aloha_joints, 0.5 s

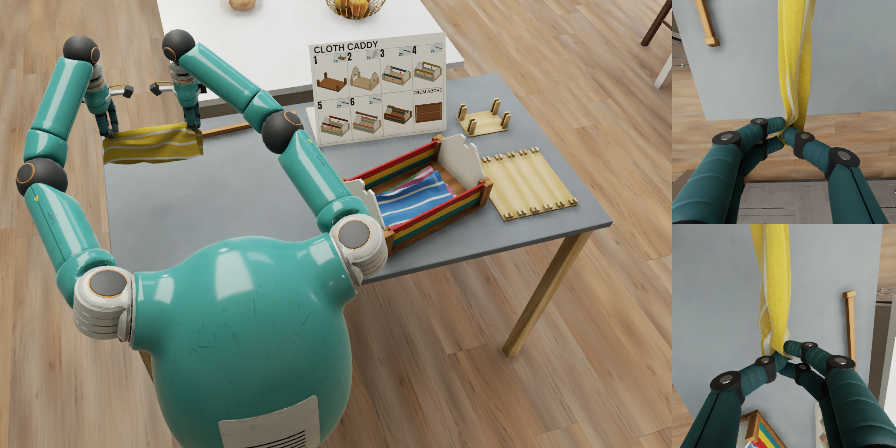R joints 106 13 -41 41 65 -111 51, 577 18 1102, 6 0 -100, 99 -11 6, 0, tips 0 -4 143, 12 8 146, -12 0 143. L joints 95 43 -43 57 74 -113 24, 601 219 1099, 4 -1 -100, -99 12 -4, 0, tips 0 7 143, 12 -6 145, -12 -6 145. Torso joints 475. Base. Camera -595 50 2090, 60 -22 -77, -29 -95 5
[1.653, 0.743, -0.751, 0.988, 1.294, -1.970, 0.411, 0.00, 0.000, 0.007, 0.143, 0.012, -0.006, 0.145, -0.012, -0.006, 0.145, 1.850, 0.228, -0.712, 0.711, 1.129, -1.934, 0.890, 0.00, 0.000, -0.004, 0.143, 0.012, 0.008, 0.146, -0.012, 0.000, 0.143, 0.475, 0.000, 0.000, 0.000]

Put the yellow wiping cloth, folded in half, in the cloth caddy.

[1.729, 0.823, -0.917, 1.184, 1.522, -1.931, 0.668, 0.00, 0.000, -0.010, 0.134, 0.012, 0.008, 0.138, -0.012, 0.008, 0.138, 1.818, 0.405, -0.809, 0.991, 1.326, -1.979, 0.978, 0.00, 0.000, 0.012, 0.133, 0.012, -0.010, 0.138, -0.012, -0.009, 0.138, 0.474, 0.000, 0.000, 0.000]
